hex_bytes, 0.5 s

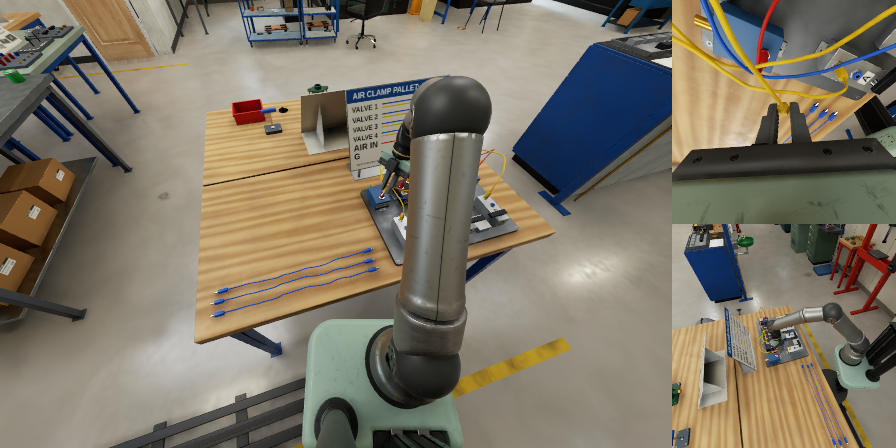R 173 560 544, -24 94 -23, 70 1 -72, 14. Base. Head 0 55. Camera 714, 0 82 57, 100 0 0

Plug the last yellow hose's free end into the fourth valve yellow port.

B49937326745B9740AFFF800800800800800
